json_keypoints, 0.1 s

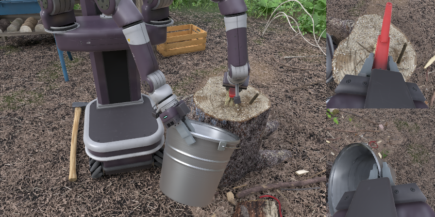R 523 203 496, 58 44 -69, 69 -72 12, 14. L 248 485 496, -61 35 -71, 49 87 0, 40. Camera 1077 -19 1024, -80 18 -57, 22 98 0
{"right": {"points": [454.1, 149.8, 578.5, 511.5, 215.2, 494.2, 535.1, 190.7, 498.2]}, "left": {"points": [321.4, 443.3, 581.4, 263.1, 511.3, 496.0, 233.4, 459.1, 495.8]}}

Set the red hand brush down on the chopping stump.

{"right": {"points": [451.7, 150.0, 579.1, 512.6, 211.6, 495.5, 526.4, 197.3, 497.4]}, "left": {"points": [314.3, 467.0, 580.5, 243.8, 520.0, 495.3, 226.7, 473.2, 494.9]}}
